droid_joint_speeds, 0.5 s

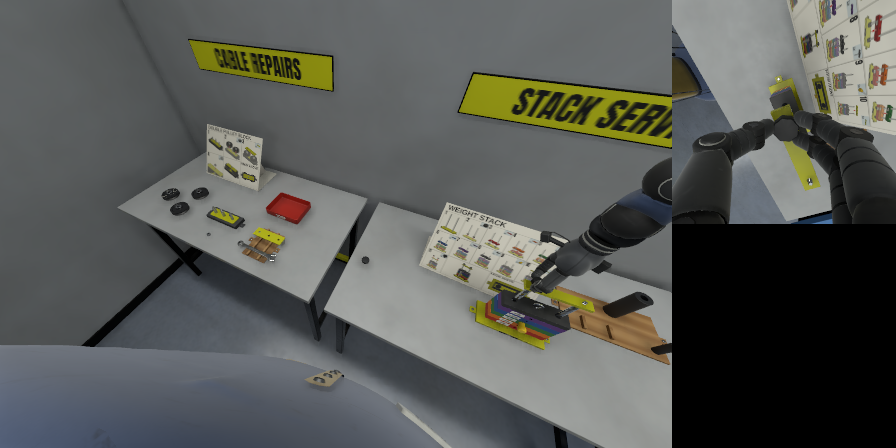R joints 95 59 -100 118 -84 0 173, 646 -367 288, 0 0 -100, 91 -42 0, 22, tips 0 -23 176, 15 22 178, -15 22 178. Torso joints 887. Base. Camera 127 25 880, 59 29 -75, 43 -90 -1

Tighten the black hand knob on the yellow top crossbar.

[0.33, -0.05, -0.45, 0.02, 0.23, 0.07, -1.04, 0.77, 0.000, -0.037, 0.009, 0.000, 0.030, 0.005, 0.000, 0.032, 0.007, 0.004, 0.000, 0.000, 0.000]
